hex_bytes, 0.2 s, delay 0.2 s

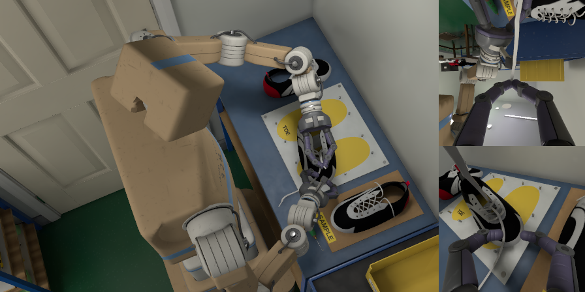R 130 1597 604, 34 60 73, 81 21 -55, 26, tips 0 -22 130, 0 21 130. L 117 1422 580, 14 30 -94, 99 0 15, 0, tips 0 6 146, 0 -4 147. Base. Camera 1660, -11 90 41, 99 12 0

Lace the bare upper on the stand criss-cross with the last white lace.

7BE78A72885E83B346D1F8008128098007F47F17EE8EF82A70E8087C5FFF800800800800800800800800800
